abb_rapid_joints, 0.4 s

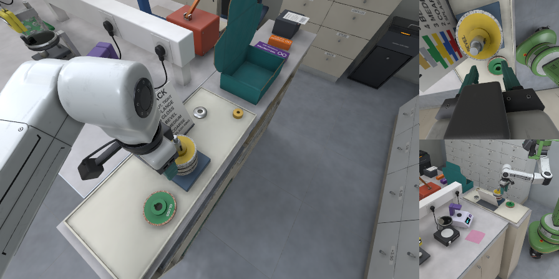R joints -99 79 87 101 -80 -95 29, 637 333 150, 0 0 -100, -50 -87 0, 54. Torso joints 536. Base. Head 8 60. Camera 508 205 520, 49 7 -87, 14 -99 0
MoveAbsJ [-99.2,79.3,86.6,101.0,-79.9,-95.2,28.9], vmax, fine, tool0;
g_MoveTo 53.5;
Set_torso [536.0];
Set_base [0.0,0.0,0.0];
Set_head [8.0,60.0];

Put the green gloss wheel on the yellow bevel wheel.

MoveAbsJ [-109.3,75.9,93.0,105.2,-75.4,-90.8,39.0], vmax, fine, tool0;
Set_base [0.1,-0.3,0.0];
